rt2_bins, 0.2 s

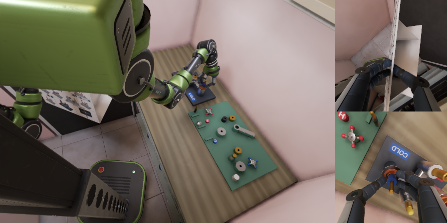R 532 -573 968, 1 6 -100, 45 89 6, 19, tips 0 -19 145, 12 18 147, -12 18 146. L 405 223 1072, -4 29 -96, 94 -32 -13, 0, tips 0 7 144, 12 -6 146, -12 -7 146. Base. Camera -175 -321 1671, 56 -4 -82, 5 -100 8

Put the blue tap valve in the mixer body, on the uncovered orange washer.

0 130 130 148 123 129 128 208 128 128 128 128 128 128 128 128 128 128 128 128 128 128 128 255 128 128 128 128 128 128 128 128 128 128 128 128
